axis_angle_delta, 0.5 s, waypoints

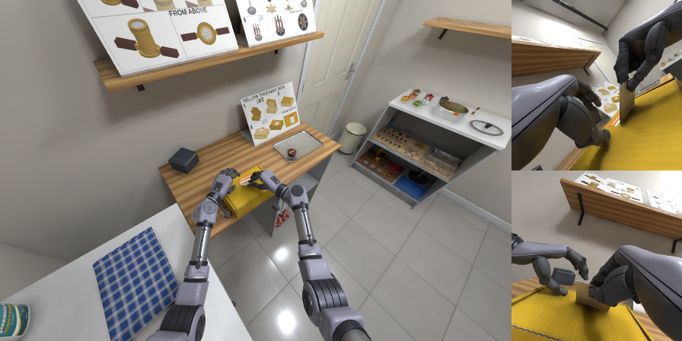R 700 19 133, 34 72 -61, 61 32 72, 0, tips 15 40 124, 21 50 126, 5 50 125, -12 43 56, -28 40 50. L 720 99 114, 70 -32 -64, -58 27 -77, 45, tips 16 -18 124, 23 -77 125, 5 -78 125, -14 -79 122, -35 -79 110. Base. Head 0 50. Camera 237 0 766, 64 0 -77, 0 -100 0

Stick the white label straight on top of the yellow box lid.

right position: 1.3 1.0 2.9; thumb: 0.2 1.6 -0.6; index: -0.1 -0.8 -0.3; middle: 0.0 -0.5 -0.3; ring: 0.0 0.0 0.0; little: 0.0 -0.1 0.1
left position: 0.1 0.0 -0.1; gripper: 5.2; thumb: -0.2 0.7 0.1; index: 0.0 0.1 0.0; middle: 0.0 0.0 0.0; ring: 0.0 0.0 0.0; little: 0.0 0.0 0.0
base: 0.0 0.0 0.0
